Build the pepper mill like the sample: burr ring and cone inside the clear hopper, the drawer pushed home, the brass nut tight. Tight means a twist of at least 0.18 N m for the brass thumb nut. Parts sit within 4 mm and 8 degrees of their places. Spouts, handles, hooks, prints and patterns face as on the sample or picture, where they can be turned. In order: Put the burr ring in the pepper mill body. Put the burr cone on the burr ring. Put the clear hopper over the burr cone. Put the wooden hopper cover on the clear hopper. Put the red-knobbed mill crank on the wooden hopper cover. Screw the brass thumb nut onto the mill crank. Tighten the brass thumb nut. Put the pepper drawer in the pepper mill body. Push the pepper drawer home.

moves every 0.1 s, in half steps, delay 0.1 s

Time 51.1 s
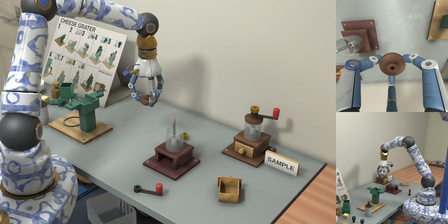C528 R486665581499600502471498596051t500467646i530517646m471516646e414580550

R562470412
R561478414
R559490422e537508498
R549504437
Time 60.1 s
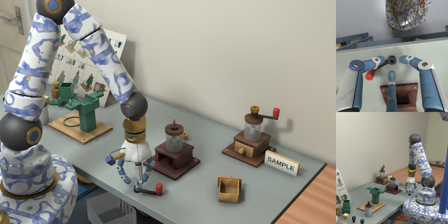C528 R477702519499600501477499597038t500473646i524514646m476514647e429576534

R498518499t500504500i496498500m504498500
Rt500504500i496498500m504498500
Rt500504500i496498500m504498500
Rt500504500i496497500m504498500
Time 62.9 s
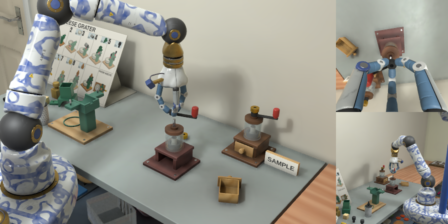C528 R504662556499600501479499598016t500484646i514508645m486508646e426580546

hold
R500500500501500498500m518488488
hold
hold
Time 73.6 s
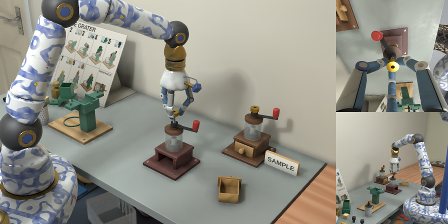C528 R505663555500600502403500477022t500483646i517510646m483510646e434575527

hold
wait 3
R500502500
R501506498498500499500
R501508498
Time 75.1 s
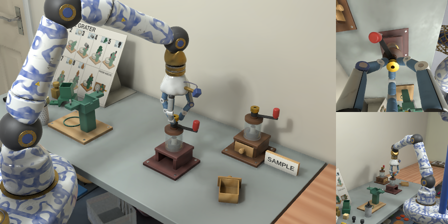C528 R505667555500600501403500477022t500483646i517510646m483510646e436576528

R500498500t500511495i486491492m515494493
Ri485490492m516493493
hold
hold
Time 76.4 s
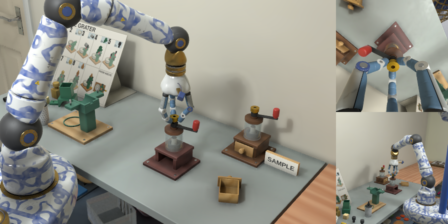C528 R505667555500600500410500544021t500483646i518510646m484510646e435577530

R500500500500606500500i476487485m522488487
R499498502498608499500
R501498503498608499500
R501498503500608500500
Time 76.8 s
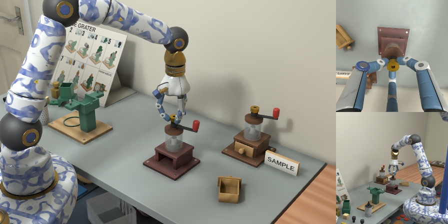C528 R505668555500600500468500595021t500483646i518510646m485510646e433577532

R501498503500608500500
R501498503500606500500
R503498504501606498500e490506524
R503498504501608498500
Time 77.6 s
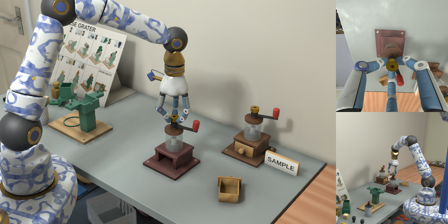C528 R505668555500600501592500539021t500482646i517509646m484508646e430579541

R505496503499606497500t501519490i476490486
R504496502499608497500
R506494501501606498500t501520490i478489487m523492487e490514533
R506494501501608498500
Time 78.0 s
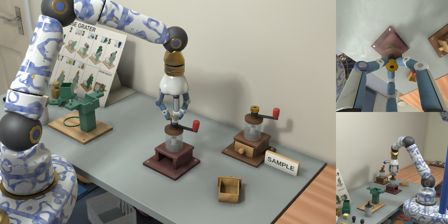C528 R505668555499600500588501452021t500481646i516509645m483507646e429581546

R506494501500608496500
R506494501500608496500
R505494498501608498500
R505494498501606498500
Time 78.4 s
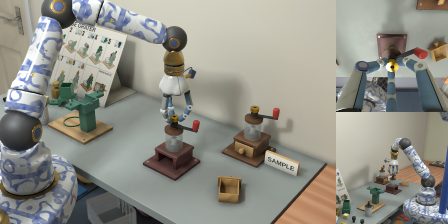C528 R505668556500600500536500407021t500482646i516510646m482508646e427585553

R505494498501606498500t501518491i479486486m525491486
R505492498501606498500e494530539
R505492498501606498500
R505492498499604497500
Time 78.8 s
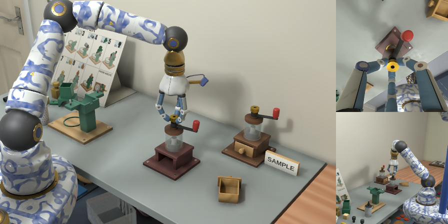C528 R505668556499600501450500413021t500483646i516511646m483510646e426590561

R504492497501590498500
R503492499501568498500
R503492499501538498500t501516491i477485484
hold
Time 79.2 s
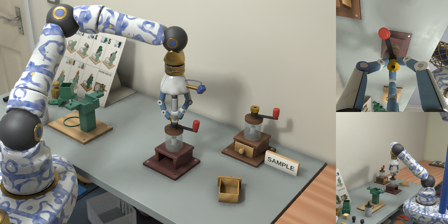C528 R505669556499600501410500456021t500484646i517510646m484511646e425596567

hold
Rt501516492i477487486m521488487
R502490496t500508496i488493494m511494494
R501488494500490500500t500499500i500499500m501500500
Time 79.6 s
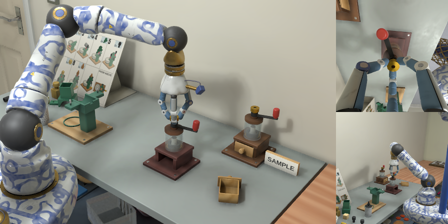C528 R505669556500600501409500458021t500484646i518510646m484511646e425596567

R501490494498468499500i501500500m500501500
R500492496498442499500t500499500i501501500m500501500
R499496497499418502500t500499500i502501500m500501499e501478476
R500500496499404502500t500497500i503502500m499502499
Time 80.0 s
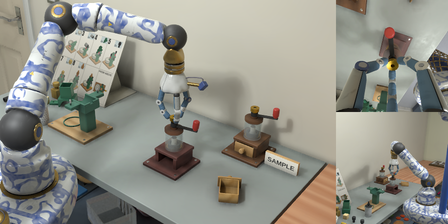C528 R505667555500600500421500439026t500481646i519511647m481512648e425593565

R501500498499398502500t500494500i503502500m498502499
R498500499499396502500t500493500i502501500m497501500
R500500500500396500500t500496500m498500500
R500500500500396500500t500499500m499499500
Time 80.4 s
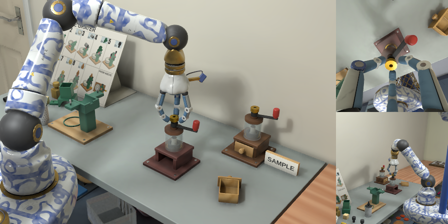C528 R505667555499600500493500400035t500474647i522513647m478514647e426588558

R500500500500398500500e505482471
R500500500500398500500
R500500500499396502500
R499500497499396502500
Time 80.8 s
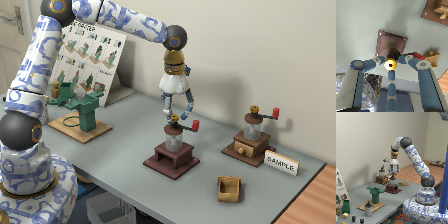C528 R505667555500600501565500424035t500474647i522513647m478513647e427583551

R500500500500398500500
R500500500500396500500
R500500500499396502500
R500500500499396502500
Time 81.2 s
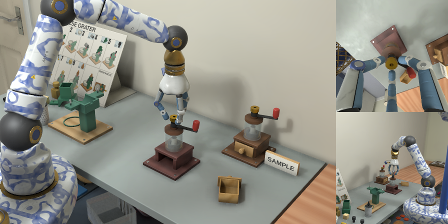C528 R505667555500600500600500490035t500474647i522513647m478513647e429580544

R500500500500396500500e506494483
R498500499502398501500
R498502499501396503500
R500500500500396500500
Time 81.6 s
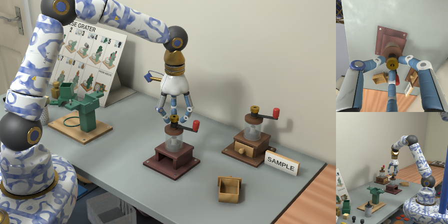C528 R505667555500600501578500563035t500474647i522513647m478513647e430578539

R500500500500396500500
R500500500500398500500
R500500500500396500500
R500500500500396500500
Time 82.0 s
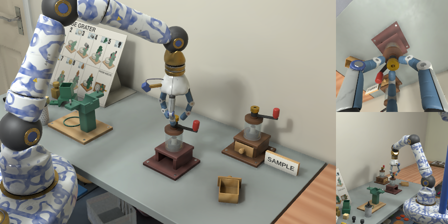C528 R505667555500600500512500599035t500474647i522513647m478513647e432577535

R499500502500396500500
R500500500500396500500e504500491
R500500500502396501500
R500500500502398501500
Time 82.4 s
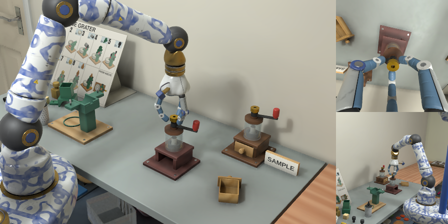C528 R505667555500600501439500579035t500474647i522513647m478513647e433577532

R501500498500412500500
R498500499500430500500
R497500501500460500500
R500500500500486500500
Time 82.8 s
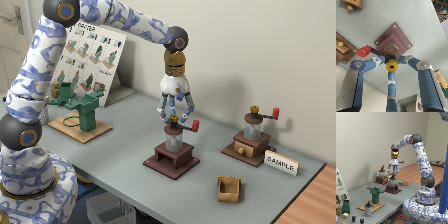C528 R505667555500600501405500531035t500474647i522513647m478513647e435576529

hold
hold
R500498500500502500500t500503500i497498500m503498500
R500498500500508500500t500505500i495497500m505497500
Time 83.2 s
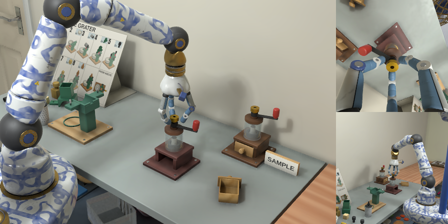C528 R505667555500600500404500529035t500474647i522513647m478513647e435576529

R500500500500532500500t500505500
R500500500500558500500t500505500i495497500m505497500
R500500500500580500500t500505500i495497500m500500499
R500500500498598499500t500505500i499500499m499500499
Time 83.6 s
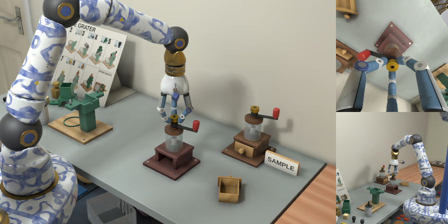C528 R505667555500600501417499556025t500481647i518510647m482511647e434576530

R500500500498604499500t500501499i496498498m503497498
R502500501500604500500t500507496i487493493m513491494
R502500501500606500500t500514493i478488488m521487489
R502498501500606500500t500519490i472486483m525485485e493504523
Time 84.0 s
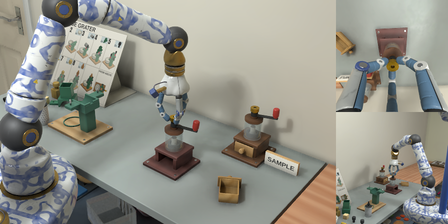C528 R505667555500600501479499598022t500482646i518509647m483510646e433577532

R503498499500606500500m524486486
R503498499500604500500i472488483
R503498499498606499500
R503496499498606499500i472489484
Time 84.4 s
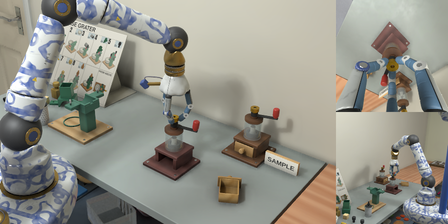C528 R505668555499600501554500584021t500483646i518507647m484510646e432578537

R504496497501606498500
R504496497501604498500
R505496498498606499500
R505496498498606499500i471490483m523486486
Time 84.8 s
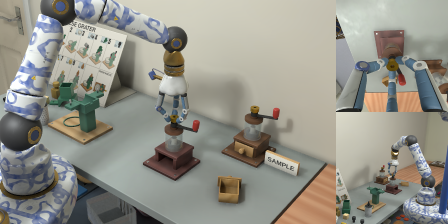C528 R505668555499600501598500521021t500483646i518507647m484510646e430579541

R504496497501604498500e490510529
R504496496501606498500
R504494496499606497500
R504494496499604497500
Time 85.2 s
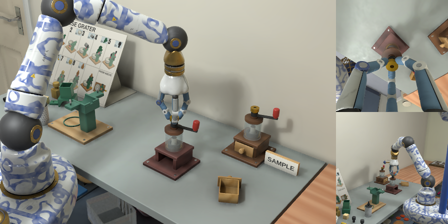C528 R505668556499600501584501446021t500482646i517507647m483509647e428581547

R503494495501606498500i473491484m525488485
R503494495501606498500
R503494495501606498500
R502494496501604498500e493526537
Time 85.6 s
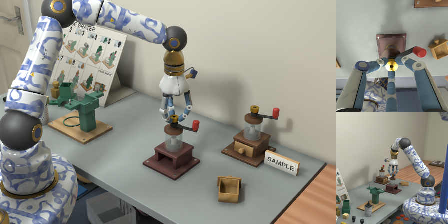C528 R505668555500600501522501402021t500482646i516508647m482509647e427584553

R502492496500606500500
R502492496500604500500
R502492496501604498500
R500492496501602498500i475488484m527489485
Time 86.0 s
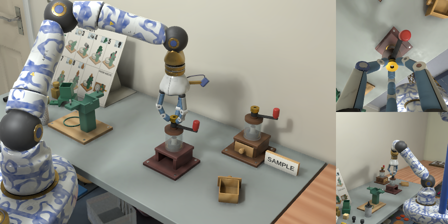C528 R505668555499600501446500416021t500483646i515509647m482509647e426590561

R501492498499588497500
R501492498498570499500e497526528
R499492497500540500500
R501492498500514500500
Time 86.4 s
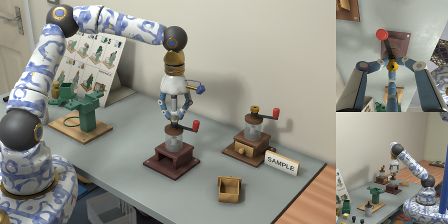C528 R505668555499600500408500460021t500483646i516509647m482510647e425596567

hold
hold
R498490499501498498500t500513493i479491488m520490489
R496490498501492498500t500505498i493497497m507496497
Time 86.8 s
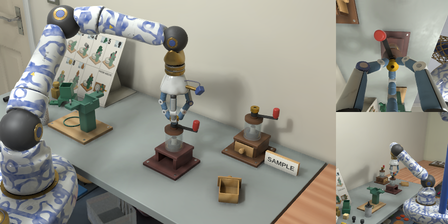C528 R505668555499600500407499462021t500484646i516509647m482511647e425597568

R498490499500468500500t500499500i501500500m499500500
R498492499497442501500i501501500m499501500
R498496499497420501500t500499499i501501499m499502499
R498500499499404502500t500499499i502501499
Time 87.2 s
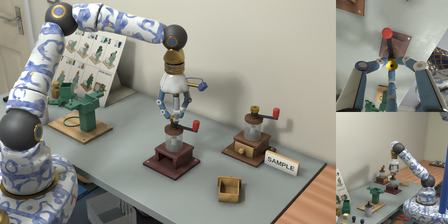C528 R505667555500600500423500436025t500480647i517509647m480511648e425594565

R498500499500396500500t500495500i505503500m496503500
R498500499500394500500t500494500i505503500m497502500e501474467
R498500499499396502500t500494500m498501500
R500500500499396502500t500498500i501501500
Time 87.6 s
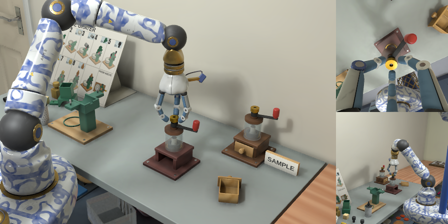C528 R505667555500600500489500401035t500475646i522512647m477513647e425588558

R500500500500396500500
R500500500500396500500t500501500
R500500500499396502500
R500500500499396502500
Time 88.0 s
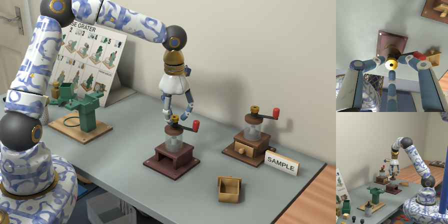C528 R505667555500600501562500421036t500474646i522513647m477513647e427583550

R501500498500396500500e507488477
R500500500500394500500
R500500500499396502500
R500500500499398502500
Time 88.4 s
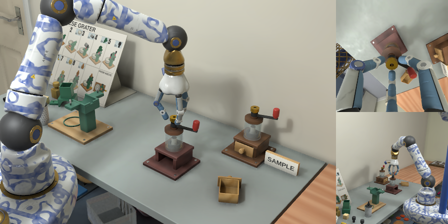C528 R505667555500600500598500479036t500474646i522513647m477513647e428580545

R500500500500396500500
R498500499502396501500
R498500499501394503500
R500500500500394500500
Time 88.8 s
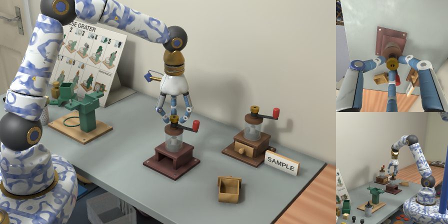C528 R505667555500600501585500552036t500474646i522513647m477513647e430578539

R500500500500394500500e504498487
R500500500500396500500
R500500500500396500500
R500500500500396500500
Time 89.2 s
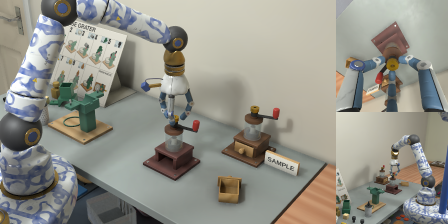C528 R505667555500600501514499599036t500474646i522513647m477513647e432577535

R500500500500394500500
R500500500500394500500
R500500500500396500500
R498500499500398500500
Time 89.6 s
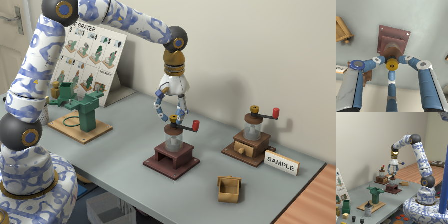C528 R505667555500600500439500580036t500474646i522513647m477513647e433577531

R500500500502412501500
R500500500502430501500
R500500500500460500500
hold
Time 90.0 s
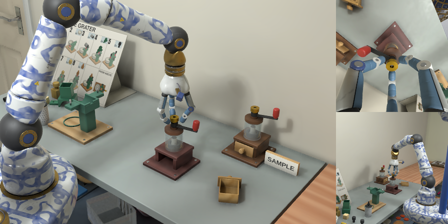C528 R505667555500600501405500532036t500474646i522513647m477513647e435576529

hold
hold
R500500500500502500500t500505500i495497500m505497500
R500500500500508500500
R500500500500532500500t500505500i495497500m505497500
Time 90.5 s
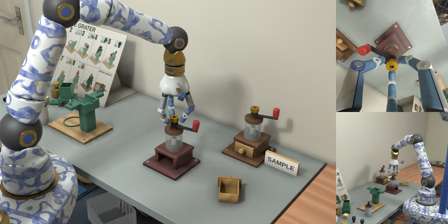C528 R505667555500600501405500530034t500475646i521512647m478513647e435576528

R500500500500556500500t500505500i495497499m505497499
R500500500500580500500t500500501i495497499m501499499e494502517
R500498500500596500500t500503499i495498498m505496498
R500498500498604499500t500510495i486493493m515490492
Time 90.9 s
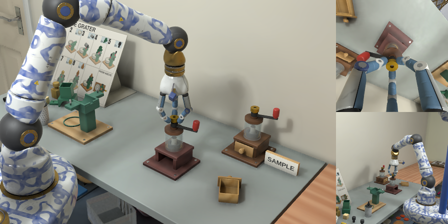C528 R505667555500600501423499563025t500480647i517509647m482511647e434576530

R501500498500604500500t500518491i478489487m523486487
R501498498500606500500t500518490i475488484m524485484
R501498498500606500500t500517491
R503498499500606500500m523484484
